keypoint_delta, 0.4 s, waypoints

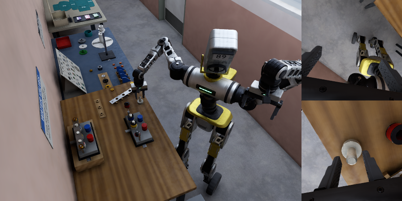R -109 1177 1249, 0 100 0, -98 0 -21, 41. L 424 717 667, 0 100 0, -80 0 59, 110. Base. Camera 2097, -2 70 72, 100 3 0

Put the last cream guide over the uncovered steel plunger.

R500513500499500500499500500 L500500500
